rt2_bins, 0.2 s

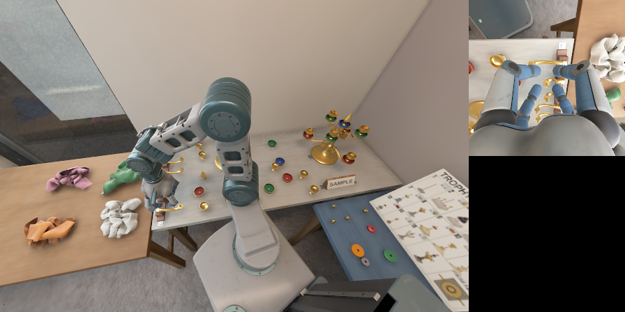R 392 199 932, 3 9 -100, 93 37 6, 38, tips 0 -29 158, 29 0 157, 0 29 157, -29 0 157. Base. Head -33 51. Camera 4 122 1549, 53 -34 -77, -54 -84 0

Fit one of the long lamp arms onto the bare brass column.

0 129 128 107 128 128 128 194 128 128 128 128 128 128 128 128 128 128 128 128 128 128 128 128 128
